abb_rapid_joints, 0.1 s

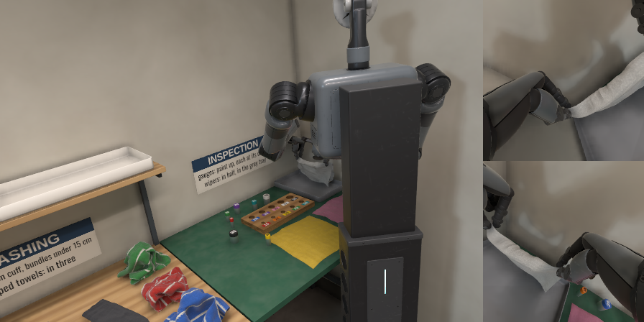R joints 25 9 -58 85 -20 -93 111, 551 -9 141, 24 6 -97, 69 -71 13, 0, tips 16 38 124, 24 53 125, 6 45 63, -14 43 56. L joints 37 15 -22 64 47 -51 -39, 708 104 135, 20 -3 -98, -60 78 -14, 0, tips 15 -33 124, 24 -48 124, 6 -44 68, -13 -42 61. Torso joints 788. Base. Camera -1007 341 770, 94 4 -34, -1 -99 -13
T_ROB_R: MoveAbsJ [25.3,9.2,-58.1,85.3,-19.9,-93.4,110.5], vmax, fine, tool0;
T_ROB_R: g_MoveTo 0.0;
T_ROB_R: Set_thumb [15.9,38.5,123.8];
T_ROB_R: Set_index [24.0,52.7,125.2];
T_ROB_R: Set_middle [5.6,45.1,63.3];
T_ROB_R: Set_ring [-13.5,42.6,56.4];
T_ROB_L: MoveAbsJ [36.6,15.3,-22.0,64.3,47.0,-50.7,-38.6], vmax, fine, tool0;
T_ROB_L: g_MoveTo 0.0;
T_ROB_L: Set_thumb [15.4,-33.0,124.4];
T_ROB_L: Set_index [23.6,-48.1,124.0];
T_ROB_L: Set_middle [5.6,-43.9,68.1];
T_ROB_L: Set_ring [-13.4,-41.6,61.0];
Set_torso [788.2];
Set_base [0.0,0.0,0.0];

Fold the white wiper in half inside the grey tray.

T_ROB_R: MoveAbsJ [26.3,10.7,-56.7,87.6,-20.4,-94.9,108.1], vmax, fine, tool0;
T_ROB_R: Set_thumb [17.4,47.3,121.2];
T_ROB_R: Set_index [23.1,43.6,121.8];
T_ROB_R: Set_middle [5.6,45.2,63.4];
T_ROB_R: Set_ring [-13.4,42.2,56.6];
T_ROB_L: MoveAbsJ [38.0,14.7,-21.5,64.5,47.4,-50.4,-38.0], vmax, fine, tool0;
T_ROB_L: Set_thumb [17.6,-42.0,122.4];
T_ROB_L: Set_index [23.6,-43.9,122.4];
T_ROB_L: Set_middle [5.6,-44.5,68.2];
T_ROB_L: Set_ring [-13.4,-41.6,61.1];
Set_base [0.1,0.0,0.0];
